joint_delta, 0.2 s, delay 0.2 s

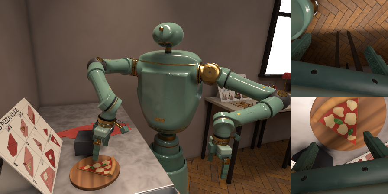R joints 106 7 -119 70 -108 88 -73, 569 -89 92, 6 -20 -98, 95 30 0, 94. L joints 29 77 -49 130 88 -91 19, 320 345 11, 0 1 -100, 85 52 1, 110. Torso joints 299. Base. Camera 1064 353 506, -86 -43 -27, -45 89 3

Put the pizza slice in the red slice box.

R435474486451481424398500 B500500500
